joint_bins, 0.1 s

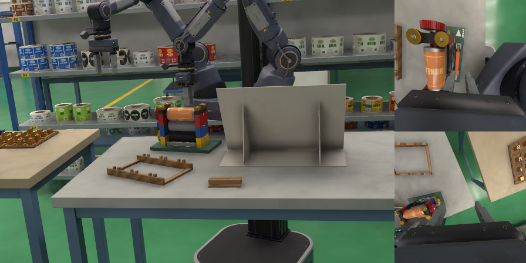R joints 44 14 37 90 -29 77 -1, 425 -378 321, 0 0 -100, 0 -100 0, 70. L joints -49 48 16 108 -29 48 3, 248 -128 171, 0 0 -100, -99 -14 0, 23. Torso joints 595. Base. Camera 1878 925 565, -82 -51 -26, -51 85 -8

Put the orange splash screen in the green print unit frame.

128 128 128 128 128 128 128 161 126 118 133 124 135 142 127 54 128 128 128 128
